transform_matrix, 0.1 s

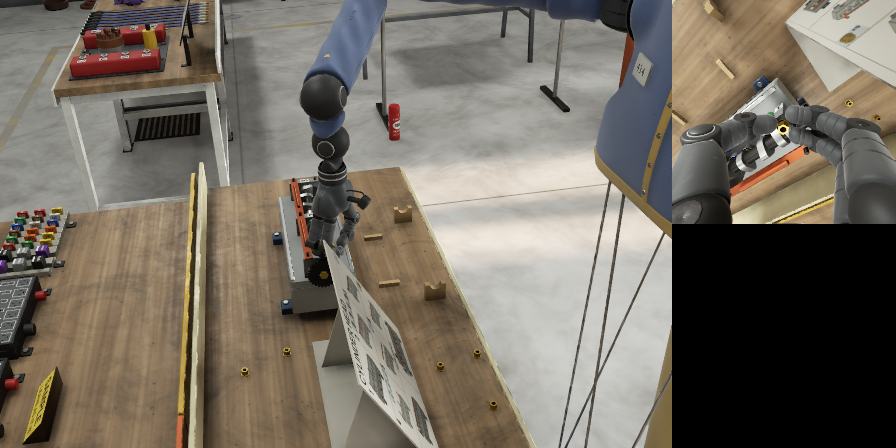R 689 -260 173, 1 -1 -100, 69 72 0, 11, tips 0 -19 160, 15 11 158, -15 17 161. Base. Camera 873 1090 1081, -12 -84 -52, -98 17 -5
matrix: -0.724 0.690 0.006 0.689 0.690 0.724 -0.007 -0.260 -0.010 -0.001 -1.000 0.173; gripper: 0.011; thumb: 0.000 -0.019 0.160; index: 0.015 0.011 0.158; middle: -0.015 0.017 0.161
base: 0.000 0.000 0.000

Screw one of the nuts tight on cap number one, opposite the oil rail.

matrix: -0.942 0.336 0.008 0.687 0.336 0.942 -0.003 -0.262 -0.008 -0.001 -1.000 0.174; gripper: 0.012; thumb: 0.000 -0.019 0.159; index: 0.015 0.015 0.160; middle: -0.015 0.017 0.160
